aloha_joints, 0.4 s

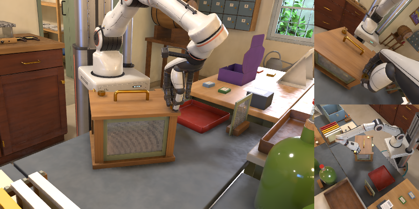R joints -2 47 61 -44 140 140, 614 37 950, -1 2 -100, -98 19 1, 20, tips 22 44 176, 30 85 178, 5 87 178, -18 83 173, -40 86 155. Torso joints 496. Base. Camera 1295 -445 1282, -79 48 -38, 49 87 8
[-0.039, 0.822, 1.056, -0.771, 2.435, 2.435, 0.15, 0.022, 0.044, 0.176, 0.030, 0.085, 0.178, 0.005, 0.087, 0.178, -0.018, 0.083, 0.173, -0.040, 0.086, 0.155, 0.496, 0.000, 0.000, 0.000]

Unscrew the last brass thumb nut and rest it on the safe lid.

[-0.190, 0.752, 1.176, -1.068, 2.299, 1.916, 0.02, 0.023, 0.061, 0.171, 0.029, 0.075, 0.175, 0.006, 0.082, 0.176, -0.018, 0.081, 0.173, -0.039, 0.084, 0.155, 0.496, 0.000, 0.000, 0.000]
